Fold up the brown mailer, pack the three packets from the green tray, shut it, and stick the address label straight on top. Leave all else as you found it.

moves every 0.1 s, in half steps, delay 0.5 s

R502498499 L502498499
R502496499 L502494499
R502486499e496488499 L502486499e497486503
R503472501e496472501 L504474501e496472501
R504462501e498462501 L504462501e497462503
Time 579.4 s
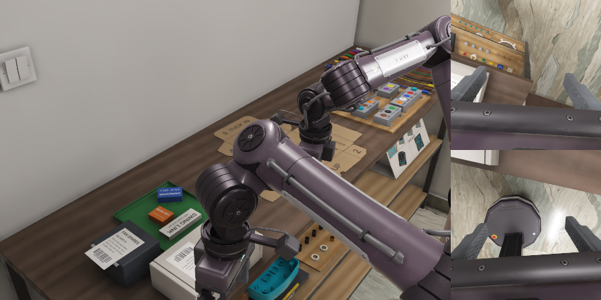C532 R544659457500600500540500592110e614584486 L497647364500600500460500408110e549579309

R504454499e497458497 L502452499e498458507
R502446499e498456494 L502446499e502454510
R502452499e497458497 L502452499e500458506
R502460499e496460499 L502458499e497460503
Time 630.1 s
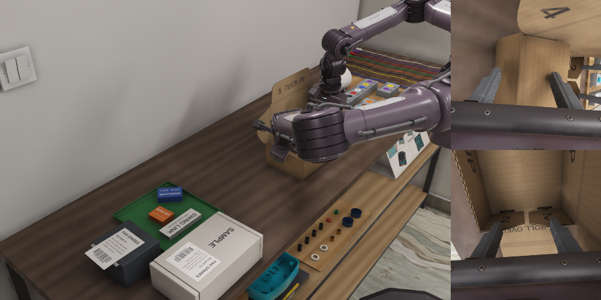C532 R580690583499600501427499568067e645594605 L542688546507569572552436556070e541606428

L503524503479500529492
L501530502476500528500
L501530504479500525500
L501522502486500515500
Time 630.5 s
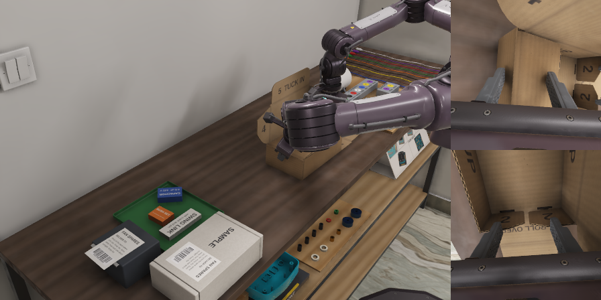C532 R580690583499600501427499568068e645594605 L543691547493579561560454566054e539605435

hold
hold
hold
R501510504 L499522498491498510492
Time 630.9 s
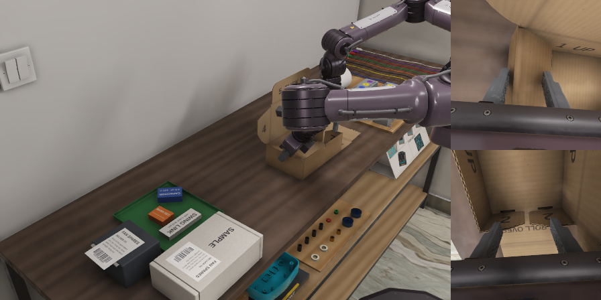C532 R580690583500600500427499568068e645594605 L543695547474584547567480572046e537603449

R501506504 L498538494481498519490
R503504503 L498538494485498516487
L495528493494498506480
L500516494500500500500
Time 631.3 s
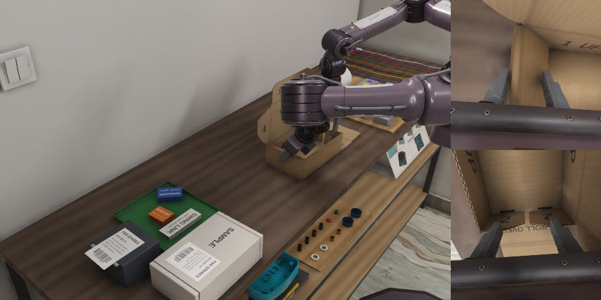C532 R580690583500600500427499568068e645594605 L543696547470585544567486573045e537603454

L499512492500502500490
L494504489500502500490
L492498488501500502490
L494496489501500502491
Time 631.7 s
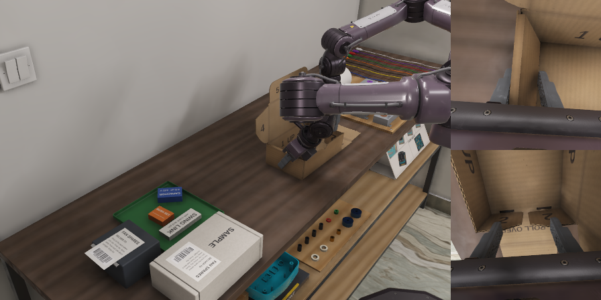C532 R580690584499600500427499568068e645594605 L542703546460585535567500574029e538606462

L498498494501500502496
hold
hold
L497504499
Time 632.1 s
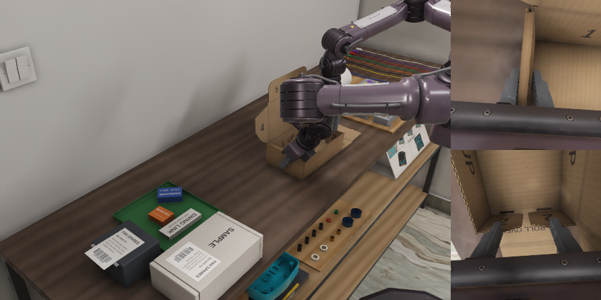C532 R580690584499600500427499568068e645594605 L541703545462585536567499574014e538606461

L497510499
L497518499
L497524497500500500500
L497530497
L497532497
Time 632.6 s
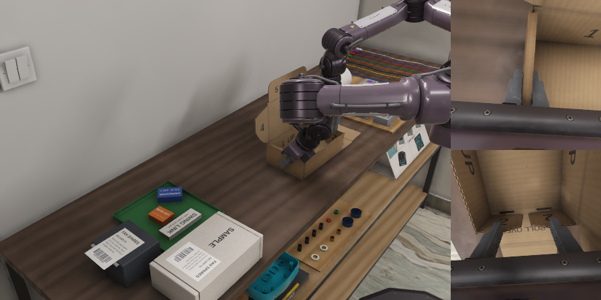C532 R580690584499600500427499568068e646594605 L541703544461585536567500574009e537606460

L497532497
hold
hold
L497532499
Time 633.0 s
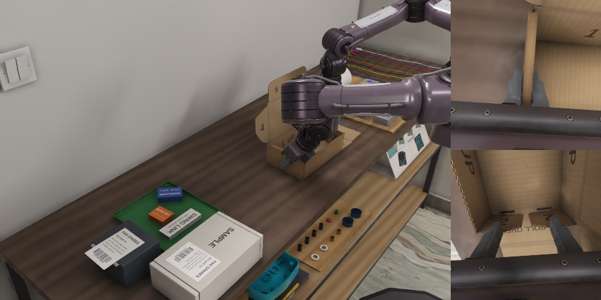C532 R580690584499600500427499568067e645594605 L541703544461585536567500574009e538606460

L497534499
L497536499e503512509
L496540499
hold
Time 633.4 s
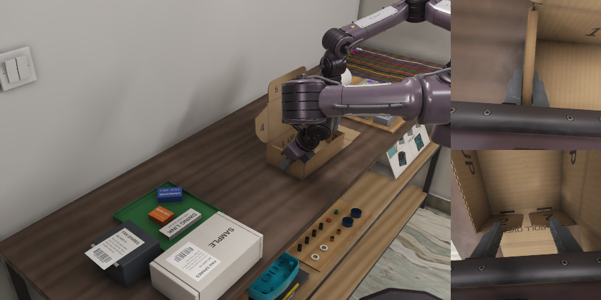C532 R580690584499600500427499568067e645594605 L541704544462586535567500574009e538606460

hold
hold
R503482501499498498460e499480496 L496532499
R504458505499490498460e505454496 L496526499
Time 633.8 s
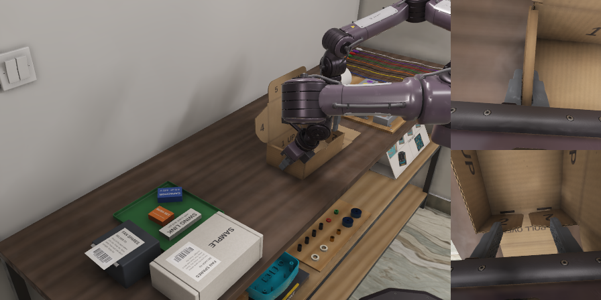C532 R580690584499600500427499568068e645594605 L541704544463586534567500574009e538606461

R512464517500464500460e518456502 L496524499
R525488529500438500500e526470508
R528502537500428500500e530488513
R529504539500426500460e530494513
R529506539500424500460
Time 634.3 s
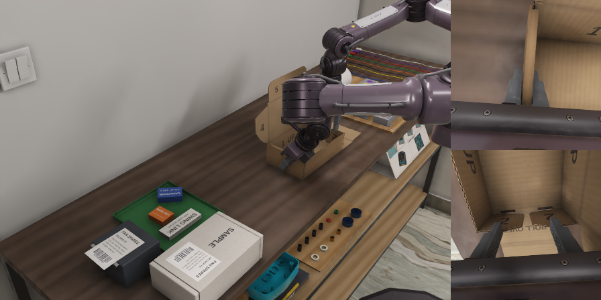C532 R580688584500600500426500567068e645592605 L541704544463587534567500574009e538606461

R528504537500424500468
R528504537500424500500
R529504539500424500500
R529508539500424500500e527502509
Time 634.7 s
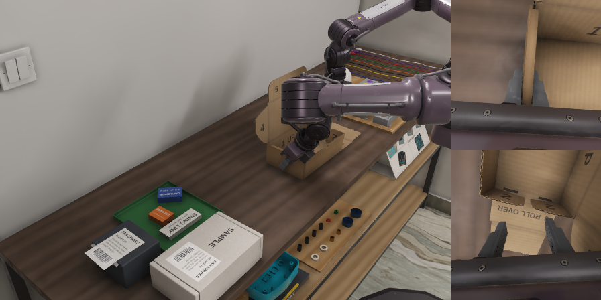C532 R585684589500600500406500533047e650585606 L541704544463587534567500574009e538606461

R534516541502428499500e533516514
R544542552500440500500e538530516
R551566560500454500500e538544516
R546574551500474500500e526550512
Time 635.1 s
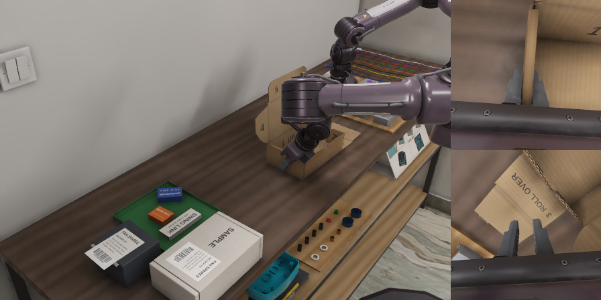C532 R591685598500600500403500475012e657583608 L541704544463587534567500574009e538606461

R532570535e520552510
R514556516e506544504
R503540503e494526500
R499520498
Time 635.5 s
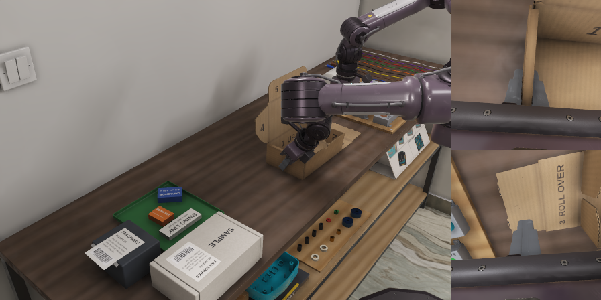C532 R599690608500600500429500429000e665586611 L541704544463587534567500574009e538606461

R497506499
hold
hold
R493502492
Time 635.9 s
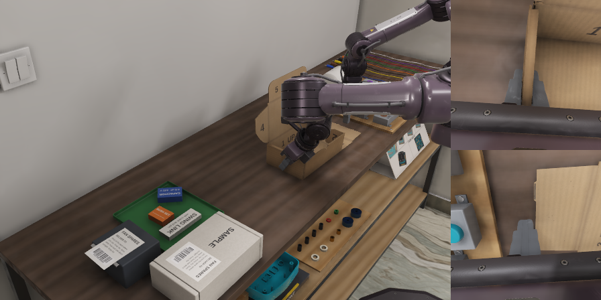C532 R607705616500600499438499422000e670596613 L541704544463587534567500574009e538606461

R487500488
R487500488500500500500
R494500494503500501500
R496500495508500510500
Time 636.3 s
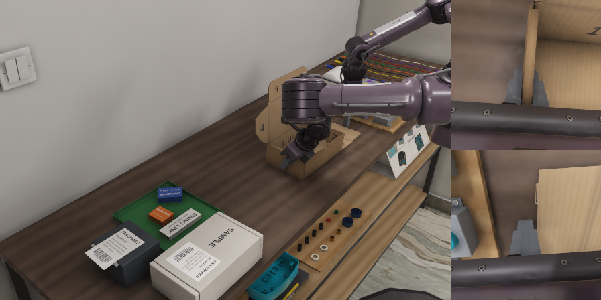C532 R607707616500600500438500422000e669597613 L541704544463587534567500574009e538606461

R496500495512500517500
R496498495513500519500e547516506
R496498495513498519500
R494500496514498521500
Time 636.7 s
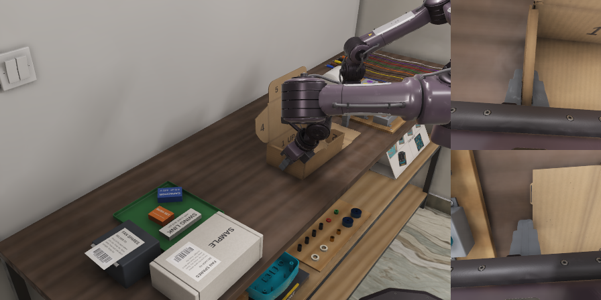C532 R606707615500600500437500422000e668598613 L541704544463587534567500574009e538606461

R494500496514500521500
R494500496516500520500
R494498494513500519500
R495498493502506516500
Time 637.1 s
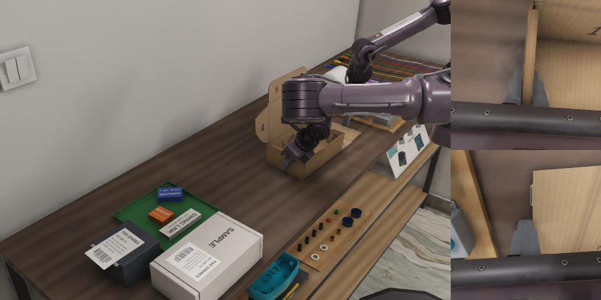C532 R606707615490599509437501422000e675599614 L541704544463587534567500574009e538606461

R497496491490514514500
R497494491483516517500
R497492492479516518500
R497486492486510514500
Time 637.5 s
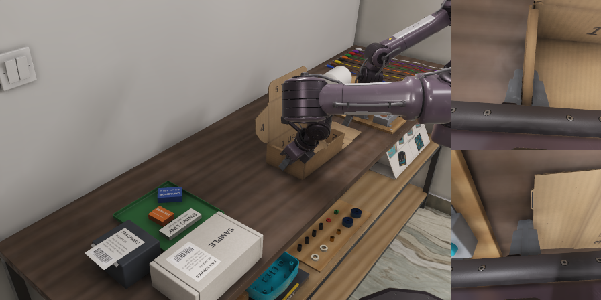C532 R606706615475595521437501422000e685601614 L541704544463587534567500574009e538606461

R495480491492502507500
R490474491489500510500
R490466489481500519500
R486458484479498525500
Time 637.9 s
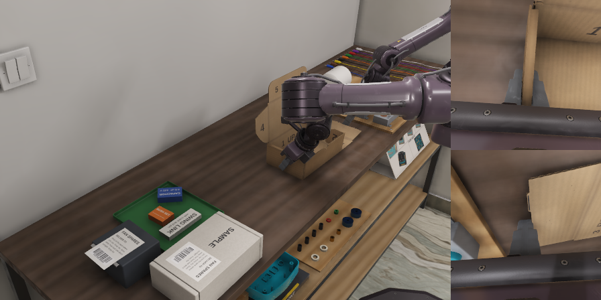C532 R606706615466592520431490429000e692602614 L541704544463587534567500574009e538606461

R482454481480498526500
R477450477480498526500
R473450473481498524515
R468456469485492518500
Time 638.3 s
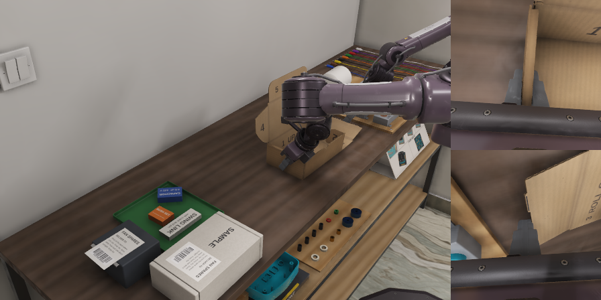C532 R606702614459590513429477434000e699602612 L541704544464587534568500574009e538605461

R465468468489490510538
R463480469495494508500
R464490466499502509540
R462498460500504506528e474500511
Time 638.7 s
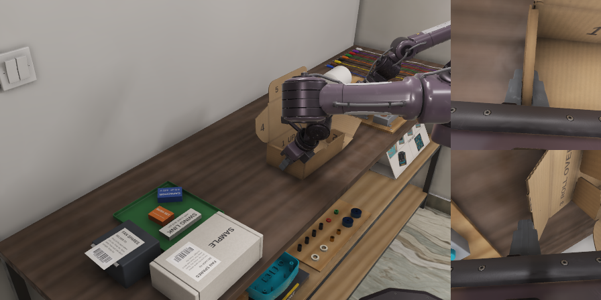C532 R603692611442582499436454438000e710602609 L541704544464587534568500574009e538605461

R458504455499502504524e465498515
R455510452498502505500e452502515
R454514449497502503500e450510514
R453512451495500504500e449514512
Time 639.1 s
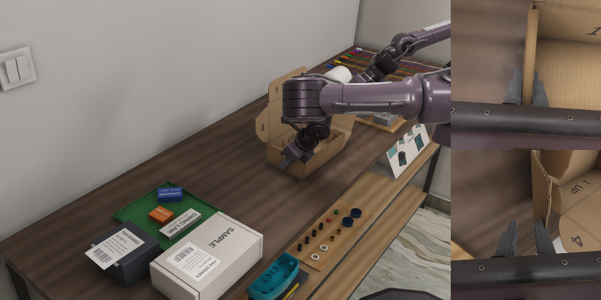C532 R596684604434575489445442440030e710602609 L541704544464587534568500574009e538605461

R457512456496500506500e450510509
R460510459
R466512463500498500496
R479512478511500490500
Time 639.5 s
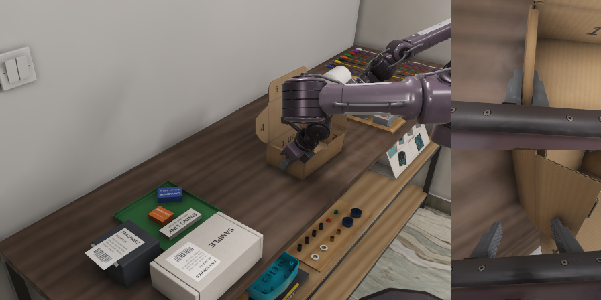C532 R587685595431571490446439442069e702602612 L541704544464587534568500574009e538606461

R492512490523502481489
R496514495530502478500
R498520501532502478484
R497520497531502480500
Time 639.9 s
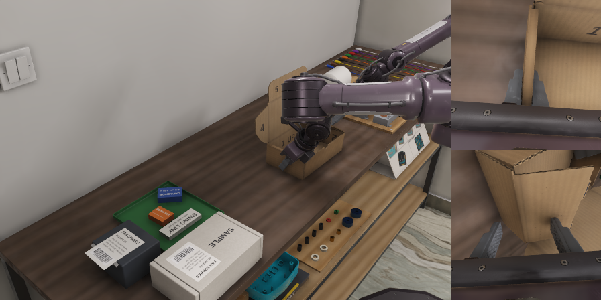C532 R578687585428569488448436444069e691604614 L541704544463587534567500574009e538605461

R497522497529502479492e418490491
R498526501529502479500
R497532499527500480492
R501538502526500478492
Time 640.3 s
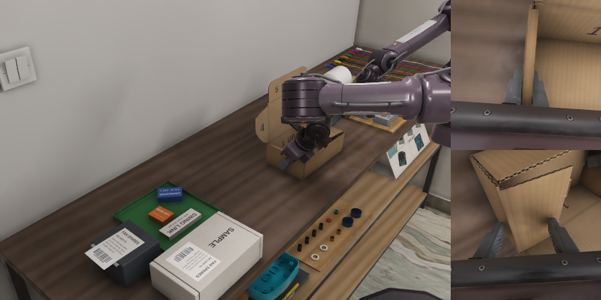C532 R576690583437577500441451436058e680604614 L541704544463587534567500574009e538605461

R501544502525500480493
R501542504515500488500
R501536502503500497492
R503522503
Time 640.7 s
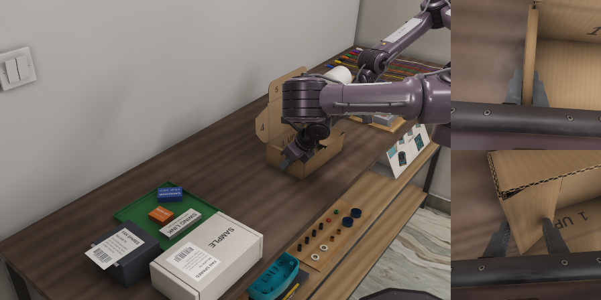C532 R576694583450584521434478428046e663601612 L541704544463587534567500574009e538606461

R503516503499500498490
R507510508499500496490
R513504512499500496490
R510504511501500496490
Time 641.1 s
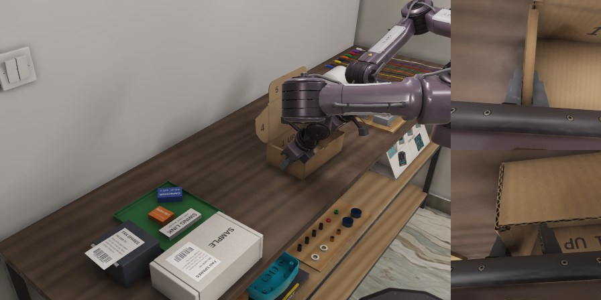C532 R577701584461585536432500427033e649604607 L541704544463587534567500574009e538606461

R507506508502500495490
R506512506502500495490
R504518505502500495492
R503526503
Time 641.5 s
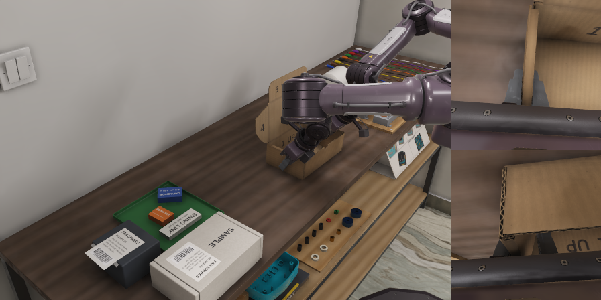C532 R577702585459584536432498427026e650605608 L541704544463587534567500574009e538606461

R500528500499500498497
R500532500
R500536500
hold
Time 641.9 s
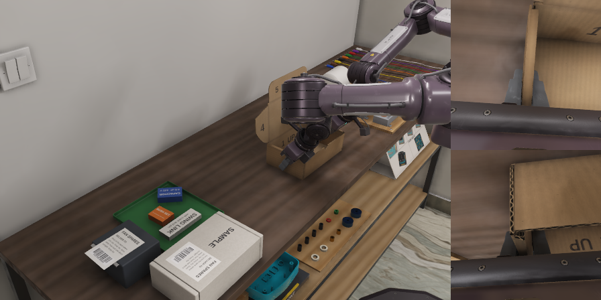C532 R578702586460584535432499426013e652604608 L541704544463587534567500574009e538606461

R501536502502500499506
hold
hold
hold
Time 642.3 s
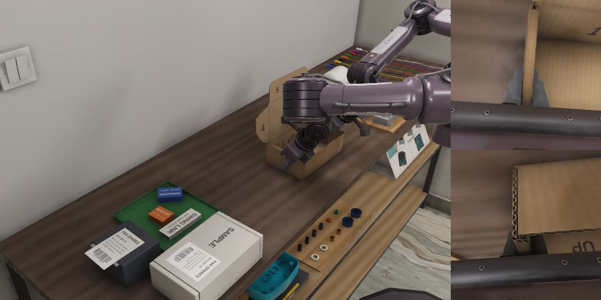C532 R579702586461585536432500426009e652605608 L541704544463587534567500574009e538606461

hold
R499530503
hold
hold
